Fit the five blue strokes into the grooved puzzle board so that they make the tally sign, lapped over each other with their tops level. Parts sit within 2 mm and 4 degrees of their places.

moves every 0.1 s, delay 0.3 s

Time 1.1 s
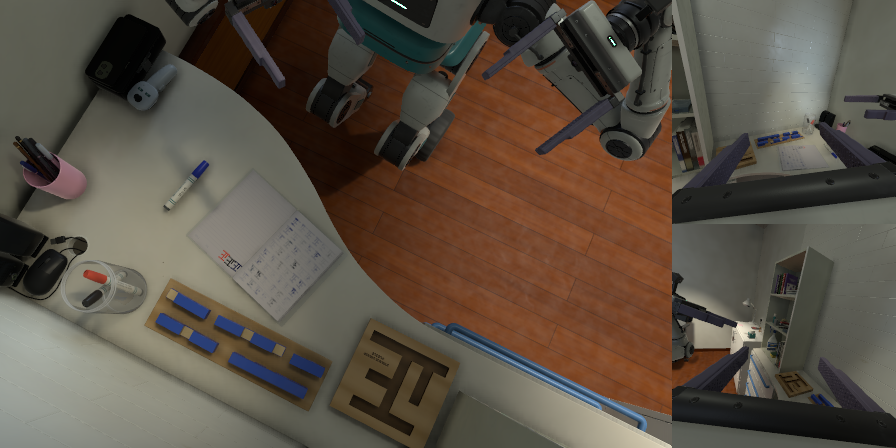C579 R499668344554509416416493446128e431729412 L570673325421518442439477576128e648727339

hold
B504500498
B514500494
B528500488
B541499482
B550499477
B556499474
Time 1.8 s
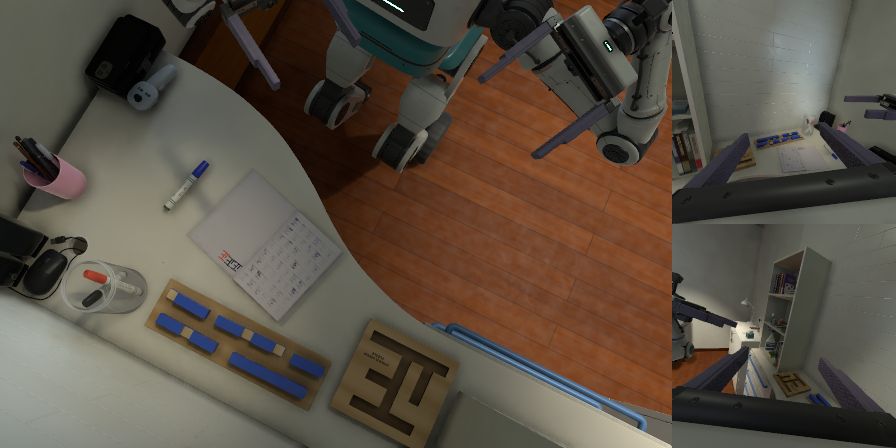C579 R495668340552509415415493447128e427729409 L565673320420518443440477577128e643727332

B559499473
B559498473
L499500500 B555498475
B548499478
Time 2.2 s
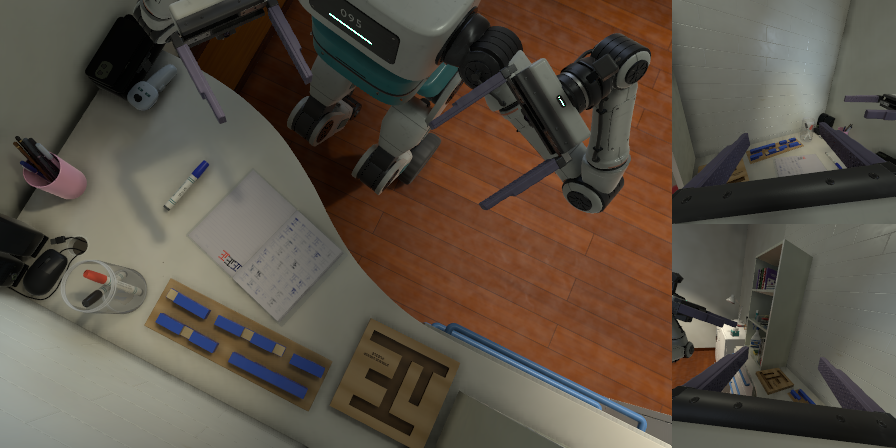C579 R473668324545509411411493454128e412729399 L542673299415518450447477581128e620727305

B538499482
L502499501 B525500488
B512500495
hold
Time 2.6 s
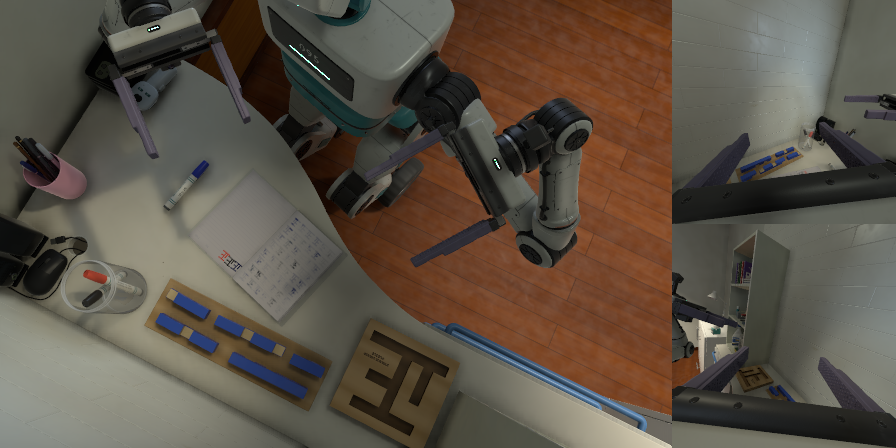C579 R453668312539509408409493460128e397729391 L519673282412518456452477585128e598727283

hold
hold
hold
hold
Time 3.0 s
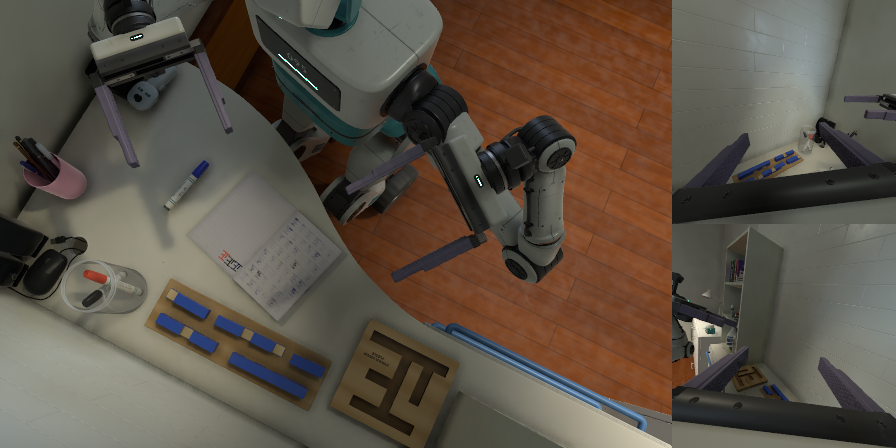C579 R450668311539509408408493461128e395729390 L516673280412518456453477585128e596727280

hold
L494505497500501499460
L487511493500502499460
L481516489500505497460
L475521486501508495460
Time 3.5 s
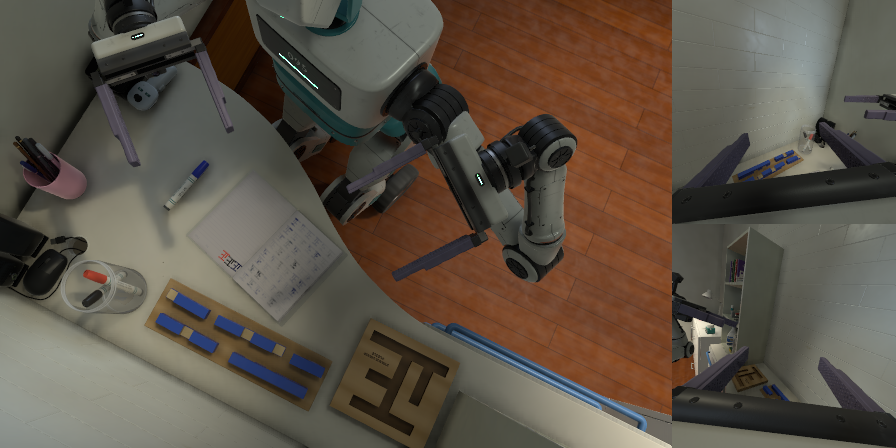C579 R450668311538509408408493461128e395729390 L515673279412518457454478586128e595728280

L468527483501511494460
L464531481500512493460
L462532480499512492460
L462532480499513492473
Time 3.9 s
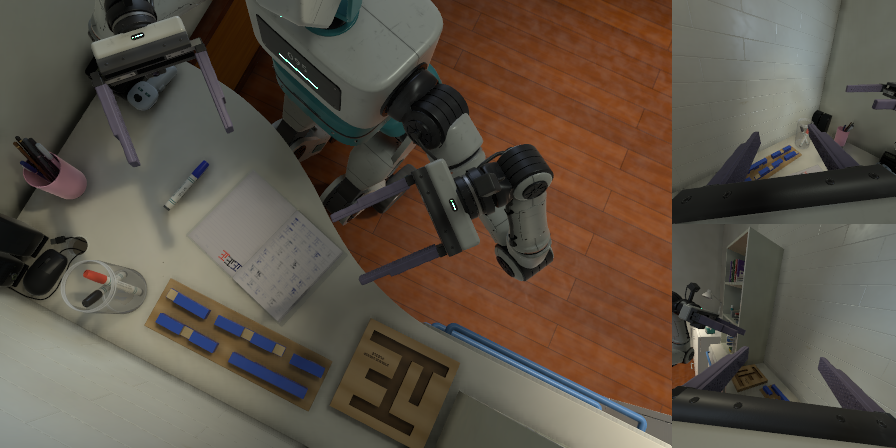C579 R450668311538509408408493461128e395729390 L504683273409525468463480591084e593735282

L462533481499513493500
L464532482499512493500
L471527485499510494500
L477521489498508496500e507472495
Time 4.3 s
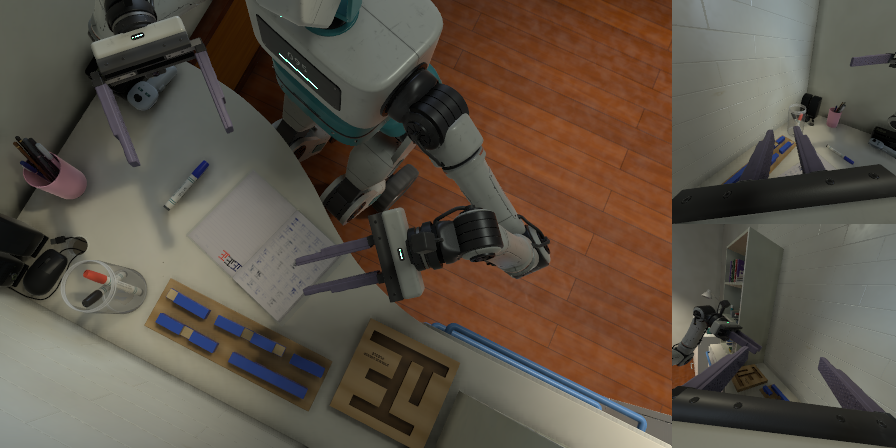C579 R450668311538509408408493461128e395729390 L487697265408536486479484597036e594733281

L480517491498507496500e510462496
L482516490499506496500e506461495
L485514490499505497500e495481492
L487512491499504498500
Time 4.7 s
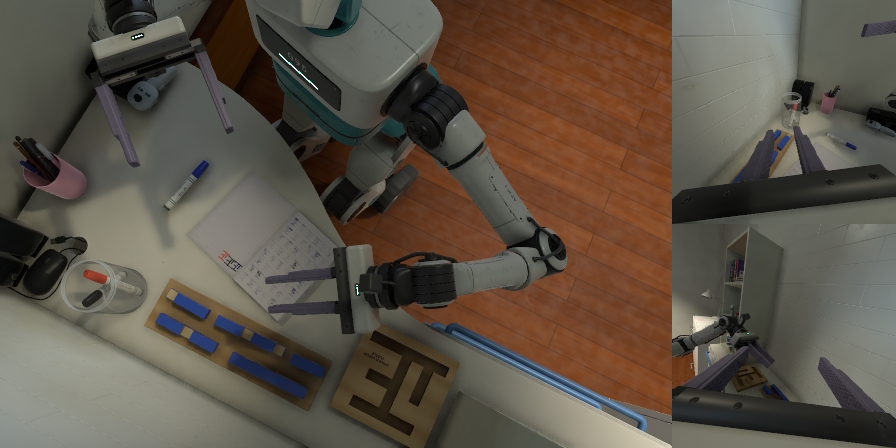C579 R450668311538509408408493461128e395729390 L475708260410543498492487599036e597719279

L487511493499504498500
L487512494499504498500
L487512494499504497500
L481519491498506496500
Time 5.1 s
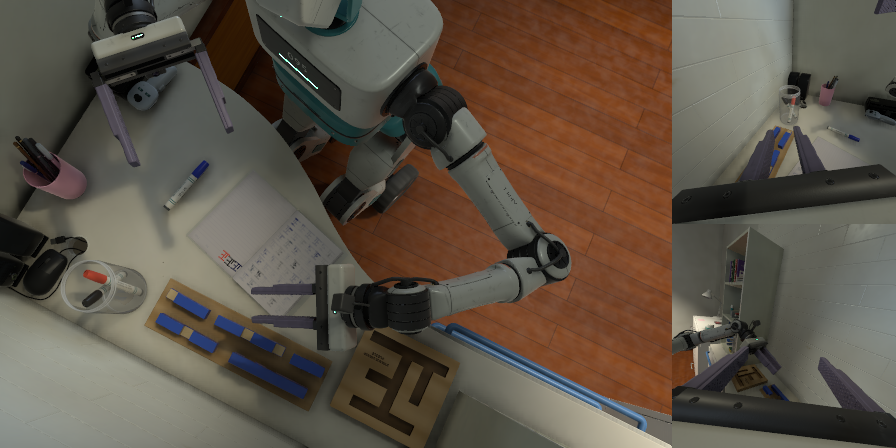C579 R450668311538509408408493461128e395729390 L469714256412547504499489599036e591718274

L471529488497510495500
L465536486496512493500
L464537487496513493500
L465538488496513494500
